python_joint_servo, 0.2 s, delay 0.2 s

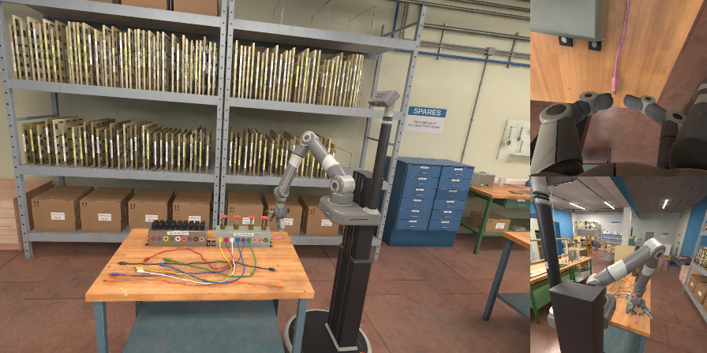R joints 68 50 31 128 110 -33 -55, 352 -259 77, -5 -6 -100, 6 -100 5, 16, tips 0 -21 158, 30 124 157, 0 18 160, -30 124 157. Torso joints 978. Base. Camera 830 1587 925, -18 -95 -24, -98 16 8
arm.servo_j([1.190, 0.874, 0.546, 2.232, 1.919, -0.574, -0.965])
arm.gripper.move(0.016)
arm.move_thumb(0.000, -0.021, 0.158)
arm.move_index(0.030, 0.124, 0.157)
arm.move_middle(0.000, 0.018, 0.160)
arm.move_ring(-0.030, 0.124, 0.157)
torso.move(0.978)
base.move(0.000, 0.000, 0.000)

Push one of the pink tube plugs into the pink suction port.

arm.servo_j([1.105, 1.012, 0.485, 2.142, 1.778, -0.553, -0.938])
arm.move_middle(0.000, 0.019, 0.160)
